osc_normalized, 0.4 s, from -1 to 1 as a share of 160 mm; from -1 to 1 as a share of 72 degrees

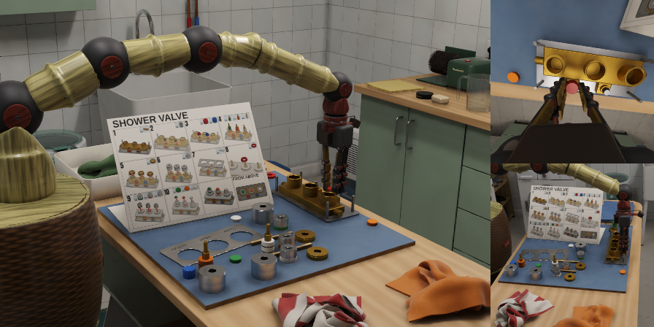R 869 16 74, 0 0 -100, -29 96 0, 27. Base. Camera -146 -1507 755, 42 85 -32, 90 -44 1

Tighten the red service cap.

[-0.005, 0.005, 0.001, 0.002, 0.000, -0.024, 0.36, 0.000, 0.000, 0.000]
